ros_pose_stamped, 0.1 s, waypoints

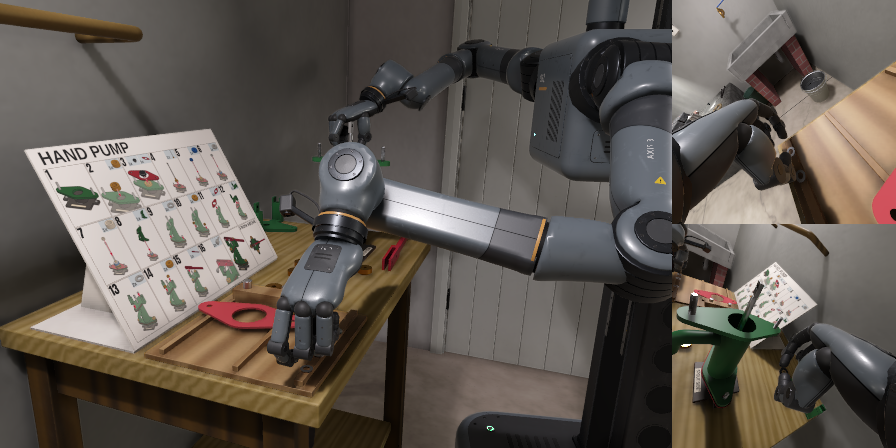R 526 -93 185, 11 20 -97, 79 58 21, 2, tips 17 32 107, 25 57 109, 6 45 63, -14 42 56. L 496 503 26, -1 -1 -100, -22 -98 1, 10, tips 17 -27 108, 26 -65 109, 6 -44 75, -13 -40 67. Base. Camera 395 1017 326, 13 -96 -26, -99 -14 1
right_pose: {position: {x: 0.5265, y: -0.0928, z: 0.1850}, orientation: {x: 0.445, y: 0.889, z: 0.113, w: 0.006}}
right_gripper: {position: 0.0021}
right_thumb: {thumb_x: 0.0169, thumb_y: 0.0325, thumb_z: 0.1074}
right_index: {index_x: 0.0249, index_y: 0.0571, index_z: 0.1090}
right_middle: {middle_x: 0.0056, middle_y: 0.0451, middle_z: 0.0634}
right_ring: {ring_x: -0.0135, ring_y: 0.0424, ring_z: 0.0564}
left_pose: {position: {x: 0.4961, y: 0.5034, z: 0.0259}, orientation: {x: 0.994, y: -0.111, z: -0.003, w: 0.004}}
left_gripper: {position: 0.0103}
left_thumb: {thumb_x: 0.0175, thumb_y: -0.0274, thumb_z: 0.1080}
left_index: {index_x: 0.0256, index_y: -0.0647, index_z: 0.1088}
left_middle: {middle_x: 0.0056, middle_y: -0.0437, middle_z: 0.0754}
left_ring: {ring_x: -0.0131, ring_y: -0.0403, ring_z: 0.0669}
base: {forward: 0.0000, left: 0.0000, turn_left: 0.000}

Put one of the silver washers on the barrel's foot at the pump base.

right_pose: {position: {x: 0.5025, y: -0.0700, z: 0.1128}, orientation: {x: 0.467, y: 0.875, z: 0.125, w: 0.006}}
right_gripper: {position: 0.0000}
right_thumb: {thumb_x: 0.0181, thumb_y: 0.0376, thumb_z: 0.1051}
right_index: {index_x: 0.0249, index_y: 0.0513, index_z: 0.1060}
right_middle: {middle_x: 0.0056, middle_y: 0.0441, middle_z: 0.0646}
right_ring: {ring_x: -0.0134, ring_y: 0.0424, ring_z: 0.0563}
left_pose: {position: {x: 0.4958, y: 0.5035, z: 0.0266}, orientation: {x: 0.994, y: -0.111, z: -0.003, w: 0.004}}
left_thumb: {thumb_x: 0.0174, thumb_y: -0.0271, thumb_z: 0.1075}
left_index: {index_x: 0.0254, index_y: -0.0648, index_z: 0.1089}
left_middle: {middle_x: 0.0056, middle_y: -0.0437, middle_z: 0.0747}
left_ring: {ring_x: -0.0132, ring_y: -0.0402, ring_z: 0.0666}
